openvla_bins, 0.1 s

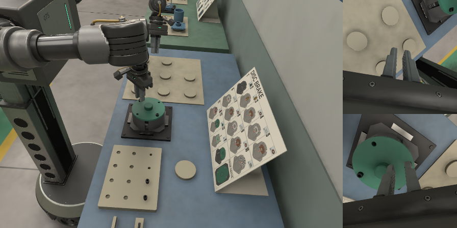R -131 -72 987, -6 71 70, -67 -54 50, 19. L -80 -305 1139, -8 95 31, -72 16 -67, 12. Base. Camera 769, 6 -71 -70

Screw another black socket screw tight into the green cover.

132 141 114 130 103 103 52 128 128 128 128 128 128 28 128 128 128
